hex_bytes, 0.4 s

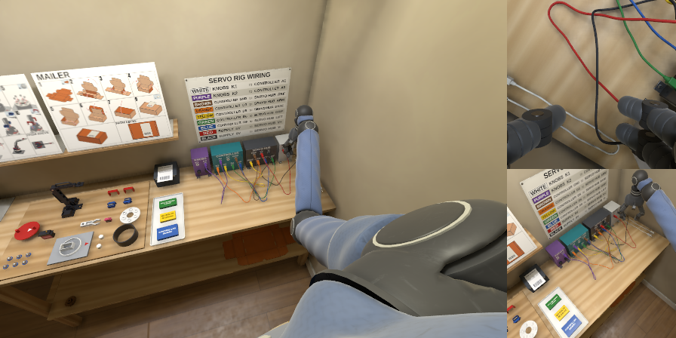R 222 805 892, -1 100 2, -72 -2 69, 52, tips 0 -38 177, 15 36 178, -15 37 178. Base. Head -34 45. Camera 943, 0 71 70, 100 0 0

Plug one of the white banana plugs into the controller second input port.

83D7007FD7F57F9BACA8B800800800800800800800800800800800800800800
